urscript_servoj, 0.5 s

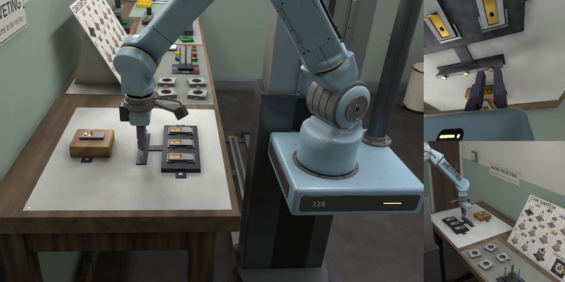R joints 66 32 -24 112 7 47 -23, 111 -461 48, 0 1 -100, 100 -1 0, 16. Torso joints 477. Camera 950 -388 510, -87 9 -48, 8 100 5
servoj([1.1454, 0.5534, -0.4214, 1.9585, 0.1244, 0.8185, -0.4039])
rq_move(198)
set_torso([0.477])

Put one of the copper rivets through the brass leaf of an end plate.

servoj([1.1520, 0.5652, -0.4126, 1.9633, 0.1367, 0.7988, -0.4125])
